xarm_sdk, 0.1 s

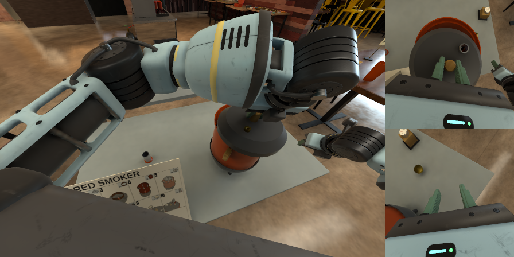R 569 -389 182, 56 -14 -82, -26 -97 0, 46. L 498 -108 367, 49 4 -87, 8 -100 0, 25. Base. Head 12 49. Camera 182 16 628, 64 14 -76, 21 -98 0
right.set_servo_cartesian([568.5, -389.4, 181.8, -179.7, -35.1, -15.0])
right.set_gripper_position(352)
left.set_servo_cartesian([498.3, -108.4, 367.0, -179.9, -29.6, 4.8])
left.set_gripper_position(192)
base.move(0.0, 0.0, 0.0)
head.move(12.0, 49.0)

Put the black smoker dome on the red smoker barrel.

right.set_servo_cartesian([568.0, -389.2, 182.2, -179.7, -35.1, -15.0])
left.set_servo_cartesian([510.3, -107.4, 368.0, -179.9, -29.8, 4.8])
left.set_gripper_position(0)
base.move(0.1, 0.1, 0.0)
